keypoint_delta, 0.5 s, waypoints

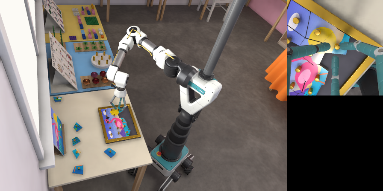R 18 1276 1067, 0 100 0, 94 0 33, 21, tips 0 -17 199, 15 9 200, -15 9 199. Base. Camera 1328, 11 72 69, 99 -16 0

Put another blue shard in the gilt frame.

R401495343493501515507501484t500500500i499499500m500500500 B500500500
